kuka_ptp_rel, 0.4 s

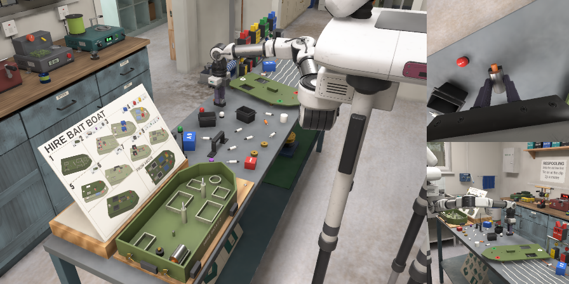R joints 73 104 -102 83 -75 81 18, 734 -311 55, -1 0 -100, -18 -98 0, 27. Torso joints 630. Base. Camera 76 1023 790, 39 -74 -55, -89 -45 -2

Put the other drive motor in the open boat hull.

PTP_REL {A1 0.78, A2 4.86, A3 4.64, A4 13.23, A5 2.58, A6 0.73, A7 5.65}
GRIP(0.0)
